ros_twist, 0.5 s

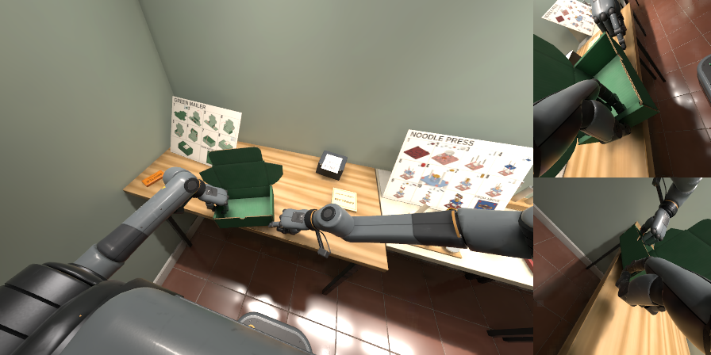R 449 48 839, 24 11 -97, -1 99 11, 0, tips 36 77 94, 30 110 121, 6 40 64, -13 38 60. L 440 322 844, 6 10 -99, -43 90 7, 0, tips 16 -36 124, 24 -57 124, 6 -46 62, -14 -43 57. Head 18 47. Camera 127 25 1454, 65 21 -73, 31 -95 0

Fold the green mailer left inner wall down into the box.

right_twist: {linear: {x: 0.046, y: -0.038, z: -0.001}, angular: {x: 0.00, y: 0.00, z: -0.21}}
right_gripper: {position: 0.000}
right_thumb: {thumb_x: 0.000, thumb_y: 0.000, thumb_z: 0.000}
right_index: {index_x: 0.000, index_y: 0.000, index_z: 0.000}
right_middle: {middle_x: 0.000, middle_y: 0.000, middle_z: 0.000}
right_ring: {ring_x: 0.000, ring_y: 0.000, ring_z: 0.000}
left_twist: {linear: {x: 0.103, y: -0.036, z: 0.013}, angular: {x: -0.05, y: -0.02, z: -0.17}}
left_gripper: {position: 0.000}
left_thumb: {thumb_x: 0.000, thumb_y: 0.000, thumb_z: 0.000}
left_index: {index_x: 0.000, index_y: 0.000, index_z: 0.000}
left_middle: {middle_x: 0.000, middle_y: 0.000, middle_z: 0.000}
left_ring: {ring_x: 0.000, ring_y: 0.000, ring_z: 0.000}
head: {pan: 0.00, tilt: 0.00}
